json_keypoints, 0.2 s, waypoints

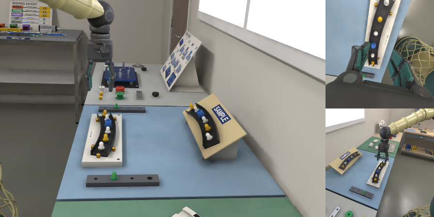R 679 41 1055, 0 -1 -100, -95 -30 0, 60. Camera 1125 -989 1391, -20 92 -35, 97 23 6
{"arm": {"points": [678.8, 42.1, 1175.5, 716.7, 53.1, 1055.4, 640.5, 29.3, 1055.6]}}

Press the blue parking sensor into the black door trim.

{"done": true}
